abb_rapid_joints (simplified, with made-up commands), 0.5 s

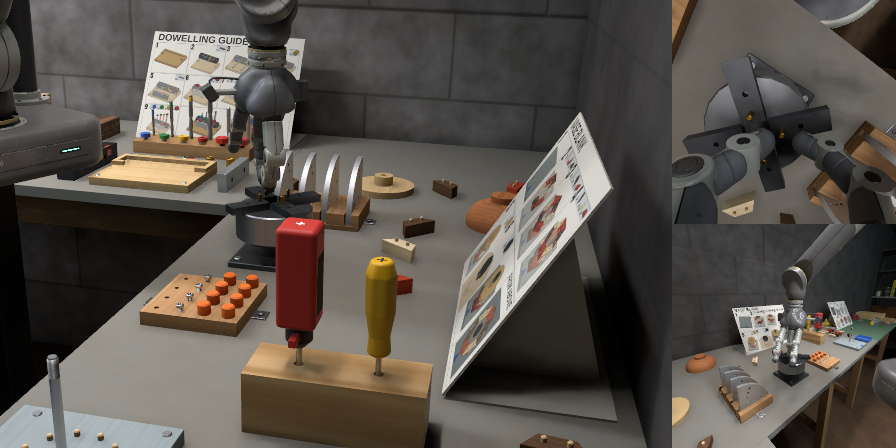R joints -9 21 32 118 -25 53 -111, 416 283 137, -4 3 -100, -82 58 5, 16, tips 0 -21 176, 30 125 157, 0 18 178, -30 124 157. Torso joints 708. Camera 1241 -630 478, -57 76 -33, 80 61 3
MoveAbsJ [-8.6,20.7,32.4,118.2,-25.5,52.7,-111.1], v10, fine, tool0;
g_MoveTo 15.5;
Set_thumb [0.0,-20.6,175.6];
Set_index [30.3,124.8,156.7];
Set_middle [0.0,18.2,178.4];
Set_ring [-30.3,124.1,157.1];
Set_torso [708.1];

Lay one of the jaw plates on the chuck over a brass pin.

MoveAbsJ [-8.7,20.6,32.2,118.2,-25.3,52.8,-111.4], v150, fine, tool0;
g_MoveTo 16.1;
Set_thumb [0.0,-20.9,175.6];
Set_index [30.3,124.1,157.1];
Set_middle [0.0,18.8,178.4];
Set_ring [-30.3,124.2,156.9];
Set_torso [761.3];
